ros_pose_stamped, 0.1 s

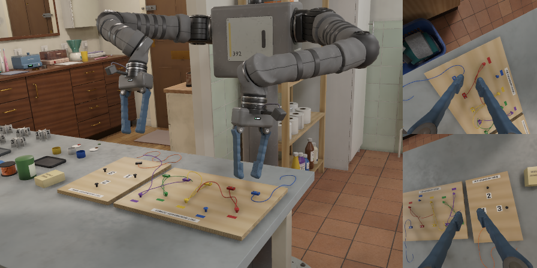R 638 -173 170, 39 9 -91, -6 -99 -13, 37. L 672 194 90, 23 -4 -97, 74 -64 20, 32. Camera 1582 539 487, -85 -44 -29, -44 89 -6
right_pose: {position: {x: 0.6383, y: -0.1726, z: 0.1698}, orientation: {x: -0.977, y: 0.044, z: -0.199, w: 0.058}}
right_gripper: {position: 0.0370}
left_pose: {position: {x: 0.6721, y: 0.1940, z: 0.0904}, orientation: {x: 0.900, y: 0.419, z: 0.095, w: 0.066}}
left_gripper: {position: 0.0322}

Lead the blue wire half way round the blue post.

right_pose: {position: {x: 0.6383, y: -0.1729, z: 0.1697}, orientation: {x: -0.977, y: 0.045, z: -0.199, w: 0.057}}
left_pose: {position: {x: 0.6379, y: 0.2111, z: 0.0982}, orientation: {x: 0.764, y: 0.629, z: 0.083, w: 0.121}}
